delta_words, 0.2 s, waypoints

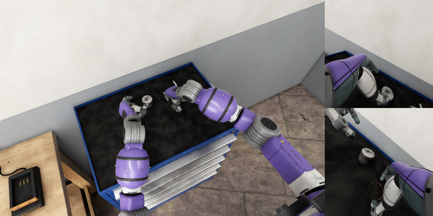R 14 826 583, 0 100 0, -57 0 82, 40, tips 15 9 116, 15 84 117, 6 44 70, -10 41 62. L -139 734 540, 38 52 76, 88 5 -48, 46, tips 15 -5 124, 15 -88 125, 6 -43 74, -10 -40 66. Camera 840, -3 82 56, 100 4 0

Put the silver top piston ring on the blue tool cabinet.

R right 4 up 26 near 4 tipaway 0 open 1t500500501i500501501m500499504r500499503 L right 0 open 1t500500500i500500500m500500500r500500499
